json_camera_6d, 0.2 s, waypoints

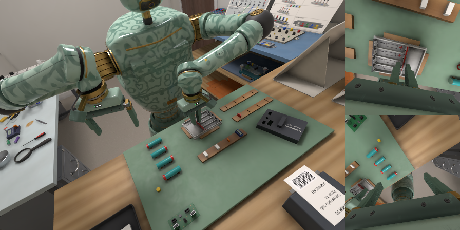R -169 35 503, 19 70 69, -97 22 5, 110. L 96 22 665, 20 71 68, -86 46 -23, 14. Base. Camera 533, -20 -70 -68
{"right": {"position": [-0.169, 0.035, 0.503], "rotation": [0.120, 0.682, -0.722, -0.974, 0.222, 0.047], "gripper": 0.110}, "left": {"position": [0.096, 0.022, 0.665], "rotation": [0.471, 0.538, -0.699, -0.859, 0.459, -0.227], "gripper": 0.014}, "base": [0.000, 0.000, 0.000]}

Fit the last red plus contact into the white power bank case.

{"right": {"position": [-0.169, 0.035, 0.503], "rotation": [0.120, 0.682, -0.722, -0.974, 0.222, 0.047], "gripper": 0.110}, "left": {"position": [0.104, 0.006, 0.651], "rotation": [0.471, 0.536, -0.700, -0.859, 0.458, -0.228], "gripper": 0.014}, "base": [0.000, 0.000, 0.000]}
